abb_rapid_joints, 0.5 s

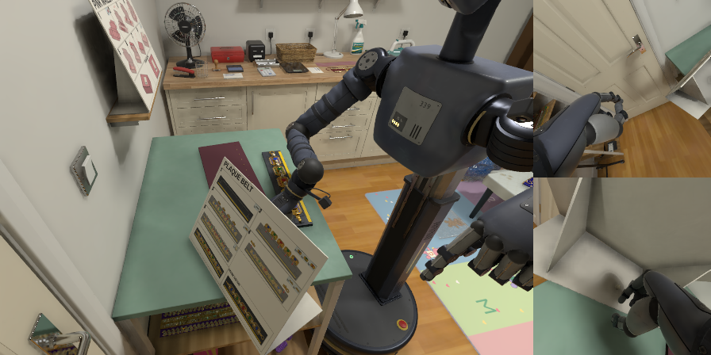R joints 38 21 -66 108 10 -86 63, 482 -15 69, 0 0 -100, 100 10 0, 10, tips 15 28 124, 16 63 125, 6 44 74, -10 40 65, -21 39 59. L joints 68 95 -36 127 91 -83 34, 397 384 414, 0 0 -100, -100 0 0, 0, tips 33 -78 94, 28 -110 122, 5 -40 64, -10 -38 59, -22 -37 55. Torso joints 774. Base. Camera 729 474 718, -31 -72 -62, -93 37 3
T_ROB_R: MoveAbsJ [37.5,20.8,-66.1,108.3,10.2,-86.4,62.8], vmax, fine, tool0;
T_ROB_R: g_MoveTo 10.0;
T_ROB_R: Set_thumb [15.1,28.4,123.9];
T_ROB_R: Set_index [15.5,63.0,124.7];
T_ROB_R: Set_middle [6.0,43.9,73.8];
T_ROB_R: Set_ring [-10.3,40.4,65.3];
T_ROB_R: Set_little [-21.0,39.1,59.0];
T_ROB_L: MoveAbsJ [68.5,95.3,-36.4,127.1,90.6,-83.4,33.9], vmax, fine, tool0;
T_ROB_L: g_MoveTo 0.0;
T_ROB_L: Set_thumb [32.7,-78.3,94.5];
T_ROB_L: Set_index [28.4,-109.7,121.5];
T_ROB_L: Set_middle [5.4,-40.0,64.3];
T_ROB_L: Set_ring [-9.8,-37.9,58.5];
T_ROB_L: Set_little [-22.2,-37.2,54.6];
Set_torso [773.9];
Set_base [0.0,0.0,0.0];

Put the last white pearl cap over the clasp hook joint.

T_ROB_R: MoveAbsJ [43.0,15.9,-66.4,96.0,10.0,-87.9,61.0], vmax, fine, tool0;
T_ROB_R: g_MoveTo 10.9;
T_ROB_R: Set_thumb [15.3,28.3,124.6];
T_ROB_R: Set_index [14.7,65.4,125.7];
T_ROB_R: Set_middle [6.0,43.4,73.8];
T_ROB_R: Set_ring [-10.2,40.4,65.6];
T_ROB_R: Set_little [-21.4,39.1,59.4];
T_ROB_L: MoveAbsJ [68.4,95.4,-36.4,127.1,90.6,-83.2,33.9], vmax, fine, tool0;
T_ROB_L: Set_thumb [33.1,-77.8,94.5];
T_ROB_L: Set_index [28.3,-108.9,121.6];
T_ROB_L: Set_middle [5.7,-40.0,64.6];
T_ROB_L: Set_ring [-9.9,-38.0,58.5];
T_ROB_L: Set_little [-21.7,-37.3,55.4];
Set_base [-0.1,-0.1,0.0];
